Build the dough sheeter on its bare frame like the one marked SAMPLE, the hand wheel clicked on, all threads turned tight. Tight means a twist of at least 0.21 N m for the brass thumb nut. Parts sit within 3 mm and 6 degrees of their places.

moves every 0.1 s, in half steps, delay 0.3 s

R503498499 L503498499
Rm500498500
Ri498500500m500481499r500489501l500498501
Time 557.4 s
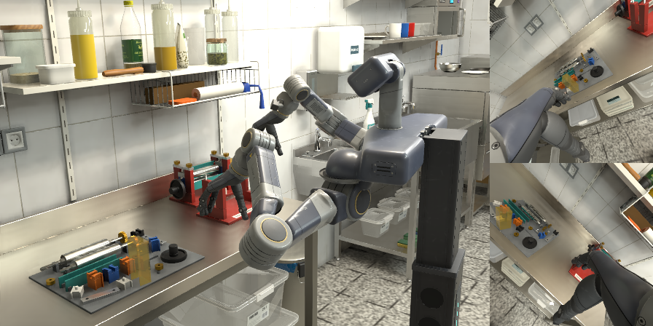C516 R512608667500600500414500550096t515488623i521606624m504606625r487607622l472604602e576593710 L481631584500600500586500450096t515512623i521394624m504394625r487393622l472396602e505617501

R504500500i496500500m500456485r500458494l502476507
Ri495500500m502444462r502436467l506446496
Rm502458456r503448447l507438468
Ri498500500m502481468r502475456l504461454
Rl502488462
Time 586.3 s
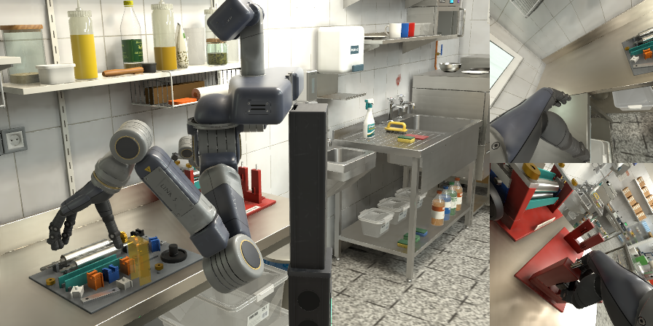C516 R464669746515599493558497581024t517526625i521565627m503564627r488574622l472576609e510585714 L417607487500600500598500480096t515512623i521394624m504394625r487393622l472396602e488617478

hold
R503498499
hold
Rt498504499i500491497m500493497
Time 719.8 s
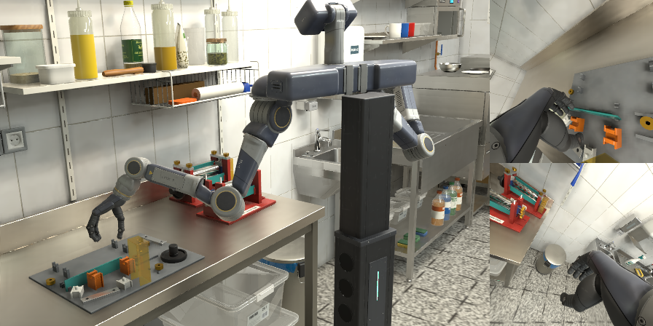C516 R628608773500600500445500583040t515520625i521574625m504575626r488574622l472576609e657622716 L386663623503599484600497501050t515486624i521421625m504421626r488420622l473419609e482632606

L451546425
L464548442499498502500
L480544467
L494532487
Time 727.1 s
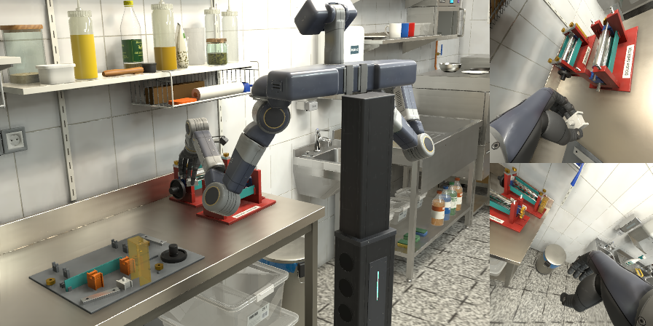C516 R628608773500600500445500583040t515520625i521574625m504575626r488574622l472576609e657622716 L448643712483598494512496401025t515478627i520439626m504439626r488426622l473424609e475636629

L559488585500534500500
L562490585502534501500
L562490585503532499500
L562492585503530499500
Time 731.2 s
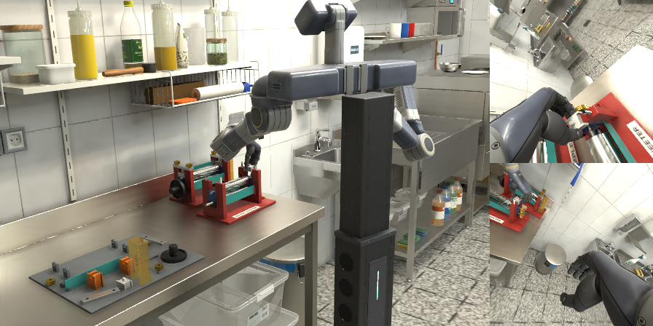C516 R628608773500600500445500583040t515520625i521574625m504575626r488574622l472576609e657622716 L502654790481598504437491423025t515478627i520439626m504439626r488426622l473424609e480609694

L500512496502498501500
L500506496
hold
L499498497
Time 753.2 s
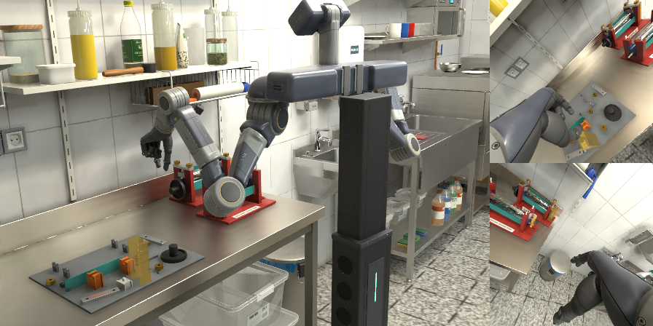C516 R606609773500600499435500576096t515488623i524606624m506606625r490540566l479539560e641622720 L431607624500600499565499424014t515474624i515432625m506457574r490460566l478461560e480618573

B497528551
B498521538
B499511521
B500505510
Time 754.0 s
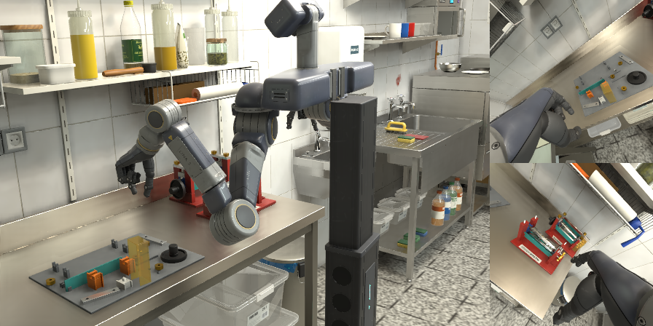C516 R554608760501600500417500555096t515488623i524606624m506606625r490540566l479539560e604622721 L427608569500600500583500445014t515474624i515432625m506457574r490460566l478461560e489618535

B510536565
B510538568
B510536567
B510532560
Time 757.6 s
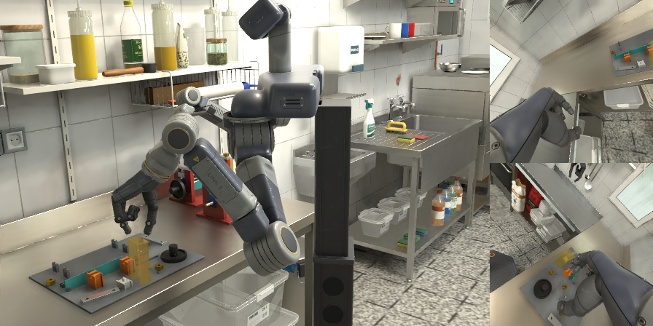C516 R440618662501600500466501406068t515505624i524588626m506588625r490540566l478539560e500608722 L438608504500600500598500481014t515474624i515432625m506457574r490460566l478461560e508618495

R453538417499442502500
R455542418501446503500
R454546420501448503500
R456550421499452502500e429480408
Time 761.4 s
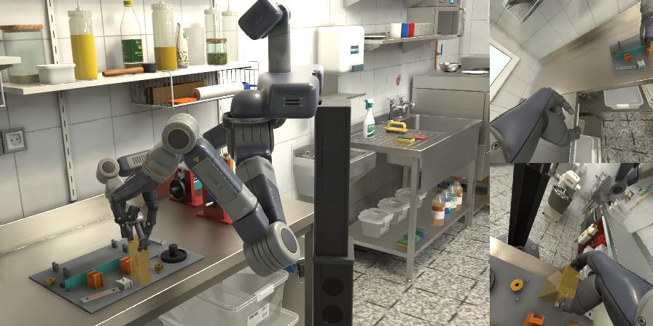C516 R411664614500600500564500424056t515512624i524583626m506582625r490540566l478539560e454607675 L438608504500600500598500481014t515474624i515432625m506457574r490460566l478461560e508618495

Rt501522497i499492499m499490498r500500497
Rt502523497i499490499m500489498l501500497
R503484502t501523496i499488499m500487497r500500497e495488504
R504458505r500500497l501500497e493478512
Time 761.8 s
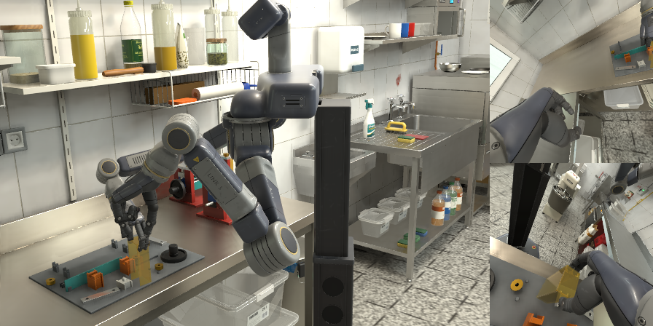C516 R411664614500600500564500424054t515513624i524582625m506582625r490540565l479539559e454607675 L438608504500600500598500481014t515474624i515432625m506457574r490460566l478461560e508618495

R508434518500506500500t501522496
R518424541498516499500r500500497l500500498
R526432566499526497500l500500498
R532450584501534498500
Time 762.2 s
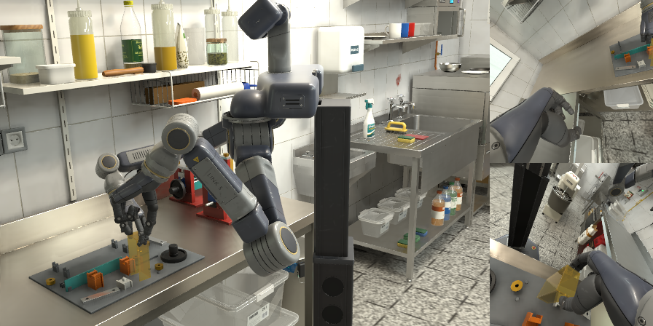C516 R411658615500600501564500423053t515514624i524581625m507581625r490540562l479539555e453605676 L438608503500600500598500481014t515474624i515432625m506457574r490460566l478461560e508618495

R534468589501536498500i499489499r500501497l500501498e558516587
R533482586499536497500e561514577
R530488580500536496500e566518566
R529494577500536496500e567520555
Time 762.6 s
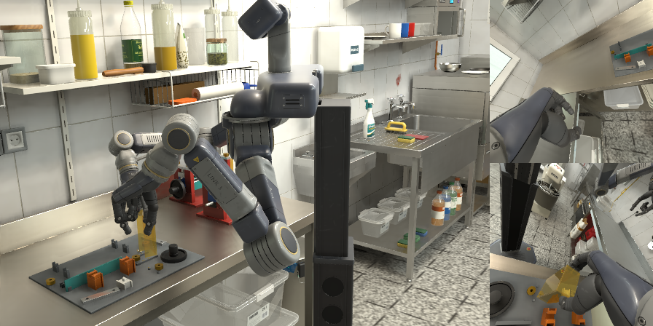C516 R417645630501600500547500412053t515514624i524581625m507581625r491540559l479539553e460605692 L438608504500600500598500481014t515474624i515432625m506457574r490460566l478461560e508618495

R530498575499538497500r499501499l500501499e571522548
R528500574499538497500e573520542
R528500574499536497500
R528502574499536497500
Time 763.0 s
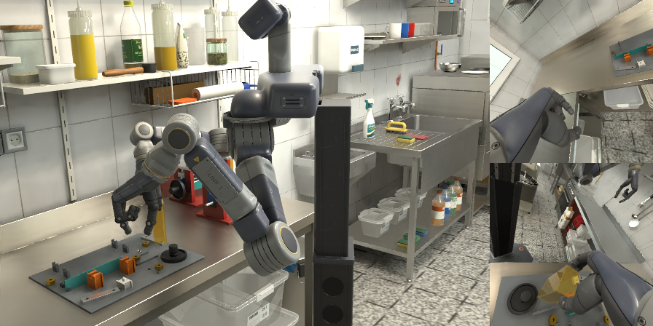C516 R423643647503600500520499402053t515514624i524581625m507581625r491541557l479540552e475609708 L438608504500600500598500481014t515474624i515432625m506457574r490460566l478461560e508618495

R528506574499536497500r500502499l500501500
R528508574499536497500
R528508574499536497500e573514514
R529510577499536497500e571510509
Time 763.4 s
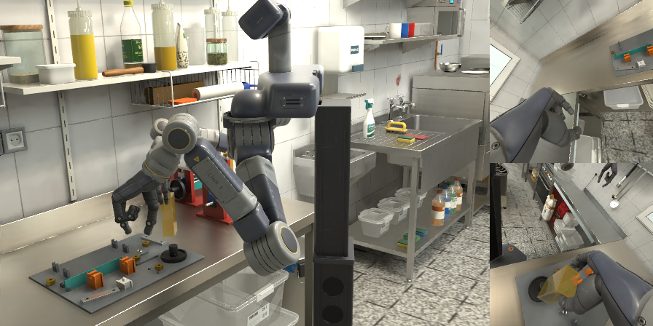C516 R429644663504600498492498400053t515514624i524581625m507581625r490542556l478541551e492615715 L438608504500600500598500481014t515474624i515432625m506457574r490460566l478461560e508618495

R530514580499536497500e571514502
R532516584499538497500e569516496
R534522589499536497500e567516493
R536526593499534497500e561514487
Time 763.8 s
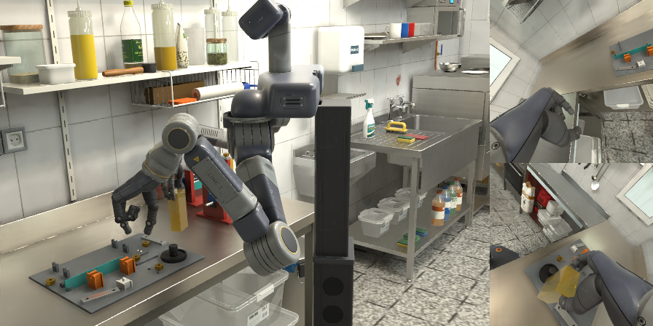C516 R435646679505600495465497406053t515514624i524581625m507581625r490543556l478542551e509619718 L438608504500600500598500481014t515474624i515432625m506457574r490460566l478461560e508618495

R533534586501528498500e550512485
R526540571500516500500e534508490
R517534547500508500500
R509514521
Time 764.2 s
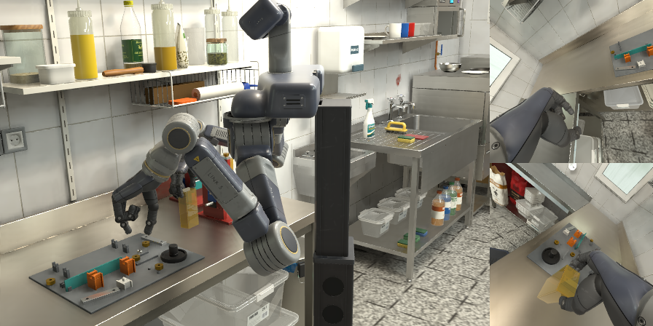C516 R443652699505600493441497419053t515514624i524581625m507581625r490543556l478542551e524622716 L438608504500600500598500481014t515474624i515432625m506457574r490460566l478461560e508618495

hold
hold
R504498498
hold
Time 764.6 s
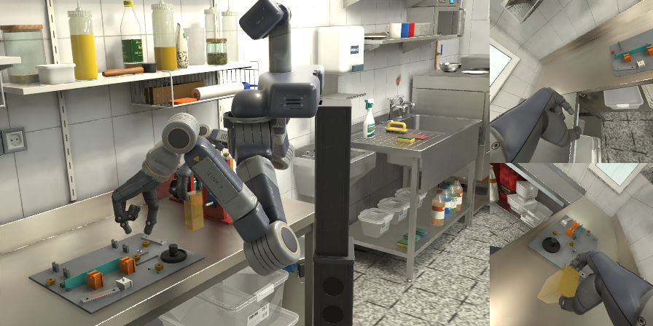C516 R446658707505600492437497423053t515514624i524581625m507581625r490543556l478542551e529624714 L438608504500600500598500481014t515474624i515432625m506457574r490460566l478461560e508618495

B500499500
B499498500
B498497500
B498496500
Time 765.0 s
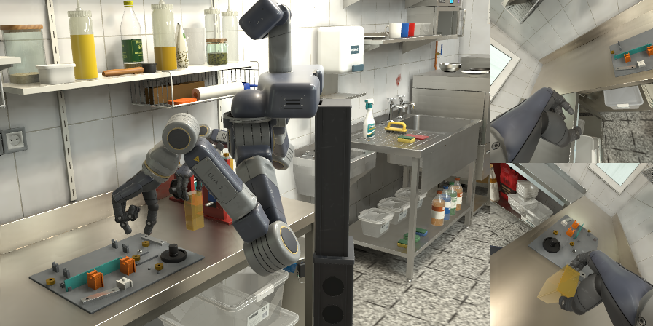C516 R446657707505600493437497422053t515514624i524581625m507581625r490543556l478542551e529624714 L438608504500600500598500481014t515474624i515432625m506457574r490460566l478461560e508618495

B497495500
B497494500
B496494499
B496493499
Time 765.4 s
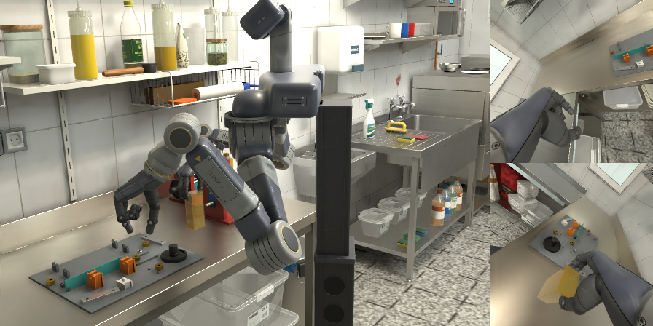C516 R447657708505600493437497422053t515514624i524581625m507581625r490543556l478542551e530624715 L439608505500600500598500481014t515474624i515432625m506457574r490460566l478461560e509618496

B496492500
B496491500
B495491500
B495491499
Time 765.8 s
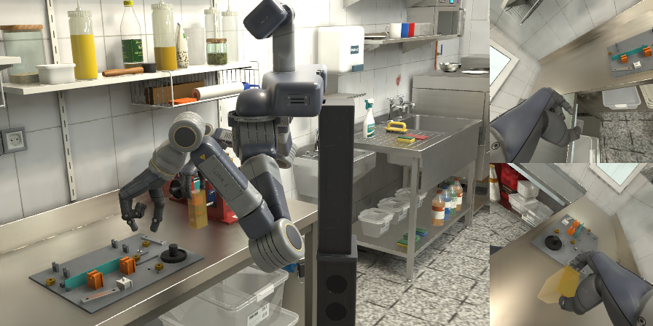C516 R449657711505600493437497423053t515514624i524581625m507581625r490543556l478542551e532624717 L441608508500600500598500481014t515474624i515432625m506457574r490460566l478461560e510618499

B495491499
B495491499
B495491500
Rt502522496m499488498 B495491500
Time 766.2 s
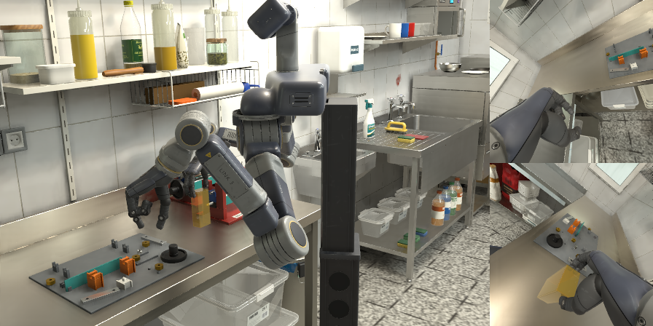C516 R452657715505600493437497423053t515514624i524581625m507581625r490543556l478542551e535624721 L443608511500600500598500481014t515474624i515432625m506457574r490460566l478461560e513618502

B495491500
B496491500
B496492499
B496493499
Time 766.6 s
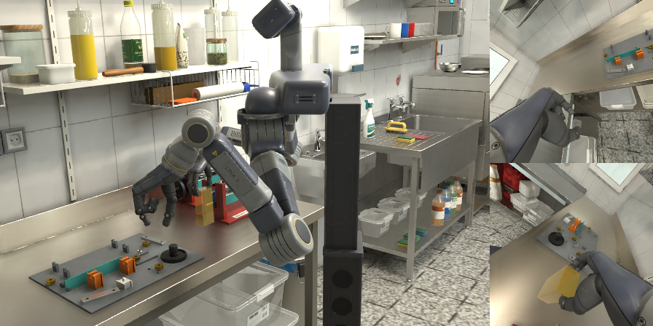C516 R455657718505600493437497423053t515514624i524581625m506581625r490543556l478542551e538624724 L446608515500600500598500481014t515474624i515432625m506457574r490460566l478461560e516618505

B496493500
B497494500
B497495500
B498496500
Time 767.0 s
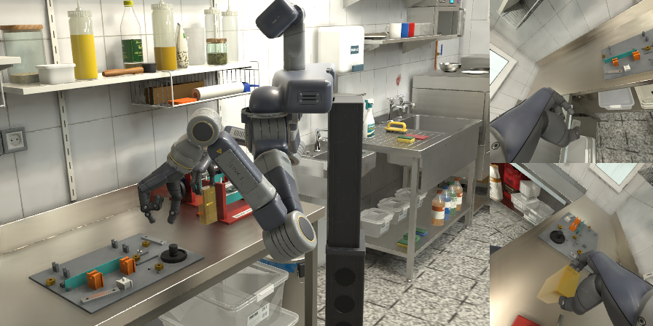C516 R458658721505600493436497423053t515514624i524581625m506581625r490543556l478542551e540624727 L448608518500600500598500480014t515474624i515432625m506457574r490460566l478461560e518618509

B498496500
B499497499
hold
hold
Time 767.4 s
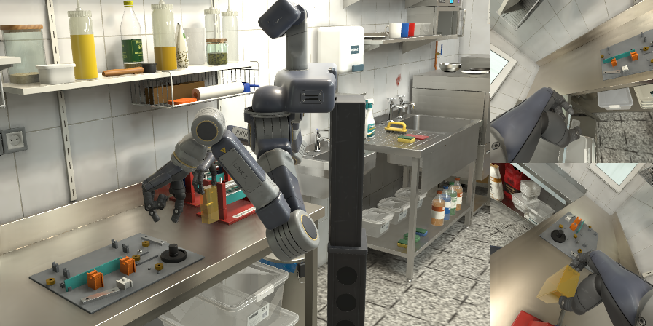C516 R459657723505600493437497423053t515514624i524581625m506581625r490543556l478542551e542624729 L450608520500600500598500481014t515474624i515432625m506457574r490460566l478461560e520618511

R501498498 B499500501
hold
B499499500
hold
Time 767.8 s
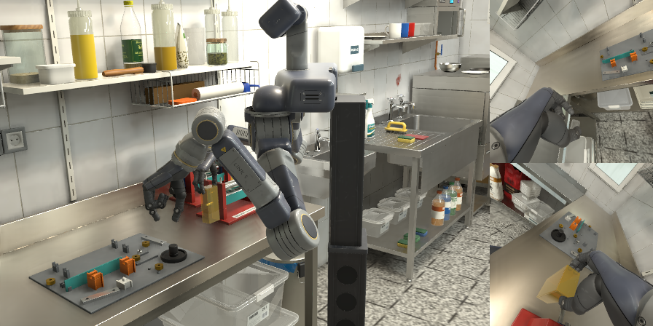C516 R460658724505600493436497423053t515514624i524581625m506581625r490543556l478542551e543624730 L450608521500600500598500480014t515474624i515432625m506457574r490460566l478461560e520618511

B499498500
B499498500
B499497500
B499497500
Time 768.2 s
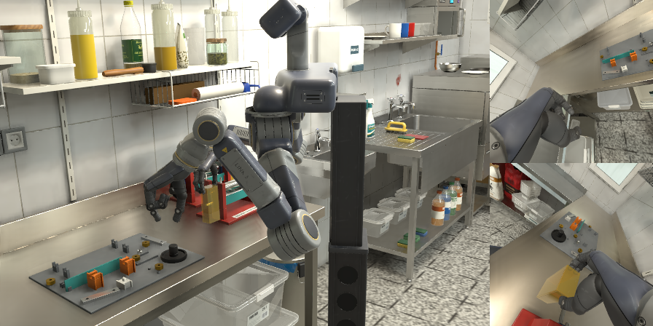C516 R460657724505600493436497423053t515514624i524581625m506581625r490543556l478542551e543624730 L451608521500600500598500480014t515474624i515432625m506457574r490460566l478461560e521618512

B499497500
B498497499
B498497499
Rt500522496 B498496500
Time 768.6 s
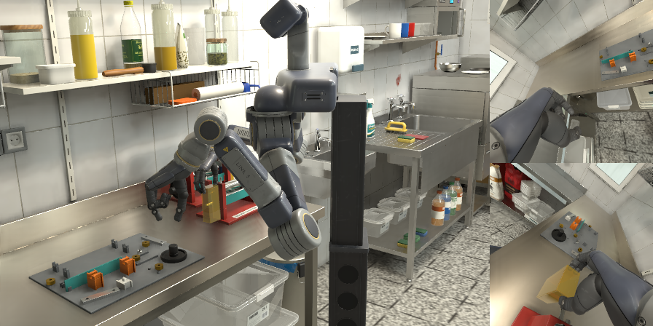C516 R461657725505600493436497423053t515514624i524581625m506581625r490543556l478542551e543624731 L451608522500600500598500480014t515474624i515432625m506457574r490460566l478461560e521618513

B498496500
B498496500
B498496500
B498496500
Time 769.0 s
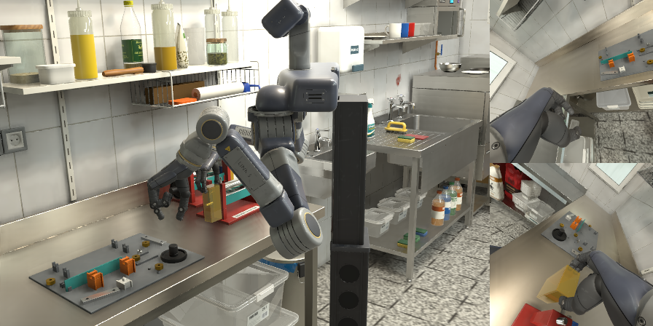C516 R462657726505600493436497423053t515514624i524581625m506581625r490543556l478542551e545624732 L453608523500600500598500480014t515474624i515432625m506457574r490460566l478461560e522618514

B497495500
B497495500
B497495499
B498496499
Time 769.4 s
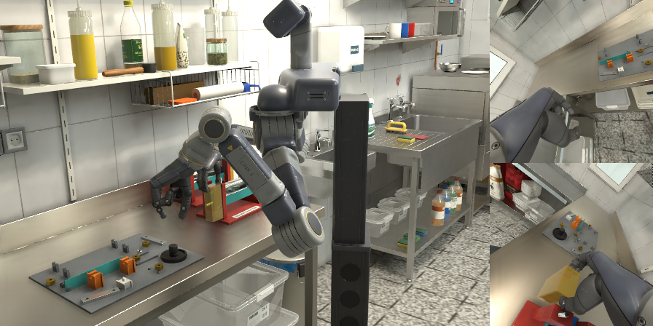C516 R463657728505600493436497423053t515514624i524582625m506582626r490543556l478542551e546624734 L454608525500600500598500480014t515474624i515432625m506457574r490460566l478461560e523618515

Rt503520496m500486497 B498495499
B497495499
Ri499486498m500484496 B497495499
Rt503519496i499486499m500485497 B497495499
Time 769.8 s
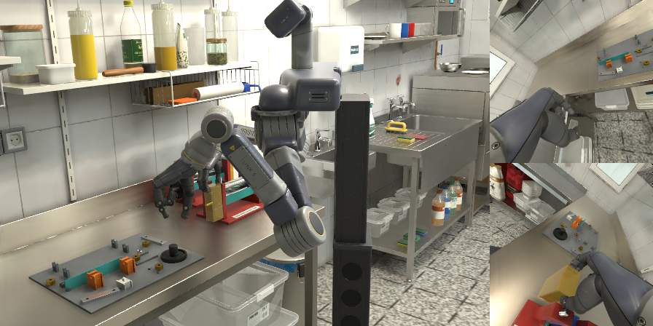C516 R463657728505600493437498423052t513516624i524583626m506583626r490543556l478542551e547624736 L455608526501600500598499480014t515474624i515432625m506457574r490460566l478461560e525618517

B497495499
B497495499
B498495499
B498495499
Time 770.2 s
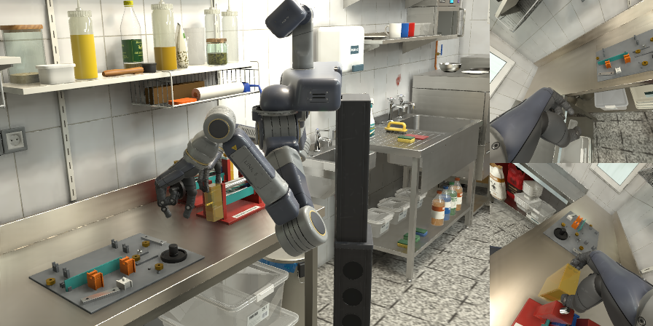C516 R464657729505600493437498422052t513520625i524586625m507587626r490543556l478542551e548624738 L456608528501600500598499480014t515474624i515432625m506457574r490460566l478461560e527618519

B498496499
B497496499
B498496499
B498496499
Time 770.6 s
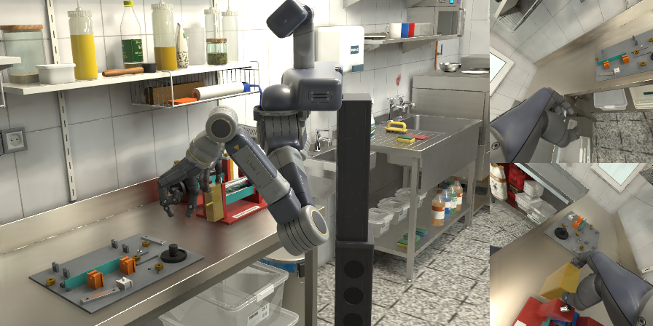C516 R465657729506600493438498422052t512524625i524590625m507591626r490543556l478542551e549623740 L457609529501600500598499480014t515474624i515432625m506457574r490460566l478461560e528618521

B498497499
B498497499
B499497499
B499497500
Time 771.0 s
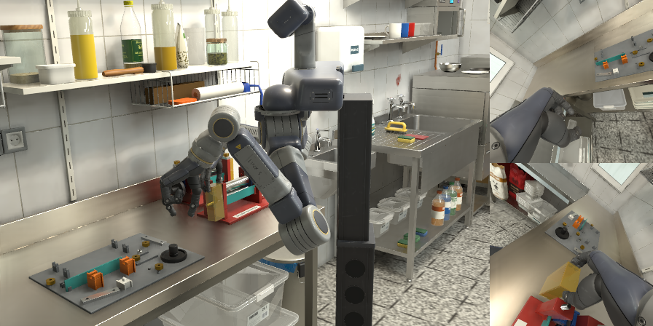C516 R466657730506600494438499422051t512526625i525592625m507592626r490543556l478542551e550623741 L458608530501600500598499480014t515474624i515432625m506457574r490460566l478461560e529618522

hold
B499499500
B499499499
hold
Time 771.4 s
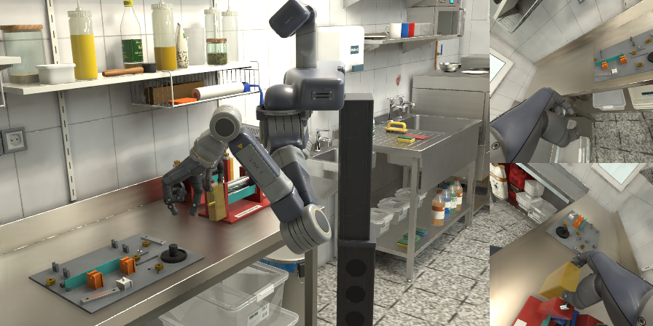C516 R467657732506600494437499422052t514526625i525592625m507592626r490543556l478542551e552623742 L459608532501600500598499480014t515474624i515432625m506457574r490460566l478461560e530618523

hold
hold
hold
hold
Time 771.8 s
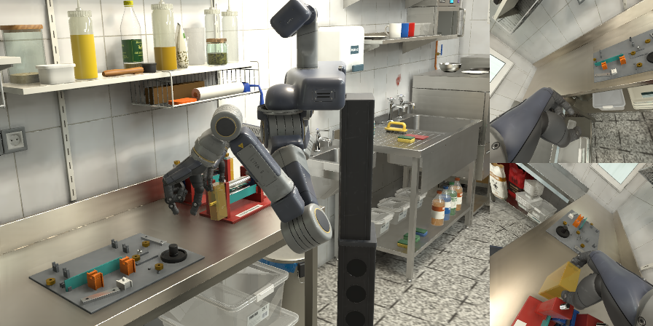C516 R468657733506600494437499422052t515525625i525591625m507592626r490543556l478542551e552623742 L459608532501600500598499480014t515474624i515432625m506457574r490460566l478461560e530618524

hold
hold
hold
hold
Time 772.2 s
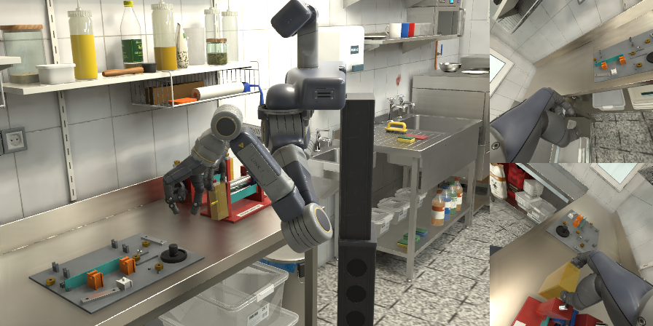C516 R469657733506600494436499423052t516524625i524590625m507590626r490543556l478542551e553623742 L460608532501600500598499480014t515474624i515432625m506457574r490460566l478461560e530618524

hold
hold
hold
R504500505500500500500
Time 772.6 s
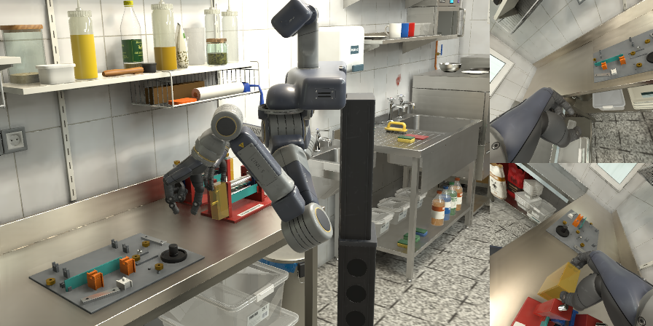C516 R469657734506600494436499423052t517522625i524589626m507589626r490543556l478542551e553624742 L460608532501600500598499480014t515474624i515432625m506457574r490460566l478461560e530618524

hold
Ri499485499m499484497
R507494508
R508470507
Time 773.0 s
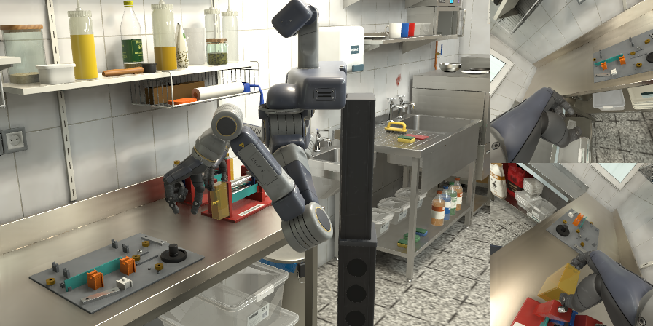C516 R469657734506600494436500423052t516518625i524585626m507585626r490543556l478542551e553624742 L460608533500600500598500480014t515474624i515432625m506457574r490460566l478461560e530618524

R507444504
R505432503t504519496i499488499m500487498
R504436500e493472524
R501460498t503522496i499490499m500489498
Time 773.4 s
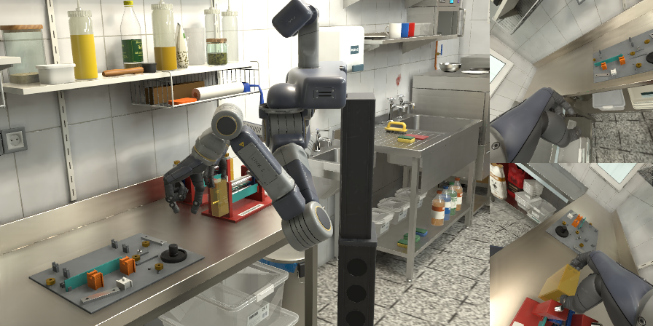C516 R469653734506600494436499423053t514516624i524584626m506584626r490543556l478542551e552623743 L460608533501600500598499480014t515474624i515432625m506457574r490460566l478461560e530618524

hold
hold
hold
R504498500
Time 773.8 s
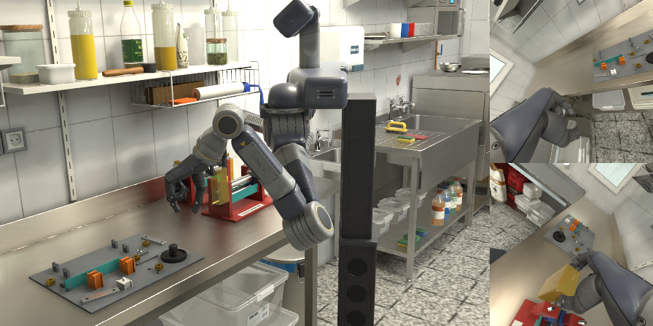C516 R469642734506600494436499423053t517516624i524584626m506583626r490543556l478542551e551618747 L460608533500600500598500480014t515474624i515432625m506457574r490460566l478461560e530618524

hold
hold
R503500499
R503500499
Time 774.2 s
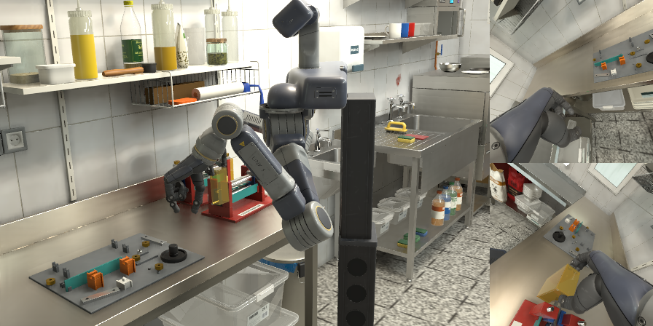C516 R469643734506600494436499423053t517516624i524584625m506583626r490543556l478542551e551618747 L460608533500600500598500480014t515474624i515432625m506457574r490460566l478461560e530618524

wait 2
R503502499 L503504499
R503516499t500522495e500516500 L503516499e500518500
R503532499e500534500 L503534499e500534500
R502544501e500544500 L503546499e499546502
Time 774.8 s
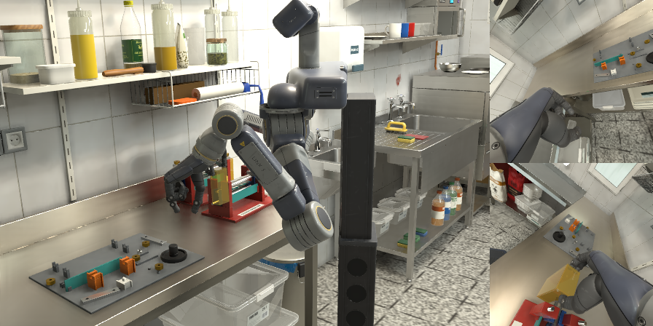C516 R469643734506600494436499423053t517516624i524584625m506583626r490543556l478542551e551618747 L460608533500600500598500480014t515474624i515432625m506457574r490460566l478461560e530618524

R502546501e501544498 L503548499e501548503
R503544499t501521496e501544498 L502544501e502544501
R503534499e499538502 L502532501e499534495
R506522501t505519497m500487498e501526503 L504516500e497520494
